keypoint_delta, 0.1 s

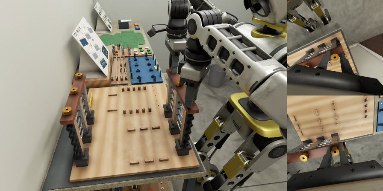R 109 317 639, 0 100 0, -13 0 99, 24. L 136 318 437, 0 100 0, -51 0 -86, 34. Base. Camera 1419, 0 57 82, 100 1 0

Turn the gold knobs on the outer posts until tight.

R500500499483500511518500489 L500500500524500492476500507
